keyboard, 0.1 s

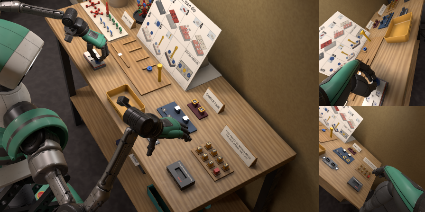R 31 1029 769, 0 100 0, 79 0 61, 96, tips 15 -12 123, 21 106 124, 4 106 125, -13 107 122, -28 104 102. L -249 1244 1384, -1 100 1, -99 -1 13, 5, tips 15 -36 123, 23 -56 124, 6 -56 124, -10 -43 56, -22 -41 51. Base. Camera 1292, 1 75 67, 100 -1 0

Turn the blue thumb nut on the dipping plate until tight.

L> d1 s1 e11 x5 thumb 0 2 1 middle 0 -1 1
